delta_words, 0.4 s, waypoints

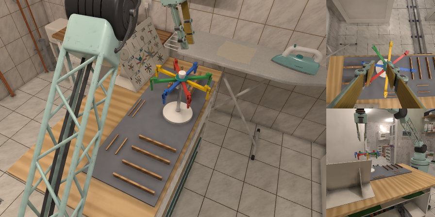R 118 476 869, 30 94 -18, -56 2 -83, 40. Base. Camera 1726, 2 72 70, 100 -3 0

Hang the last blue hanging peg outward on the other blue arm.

R left 13 up 37 near 28 tipaway 0 B500500500
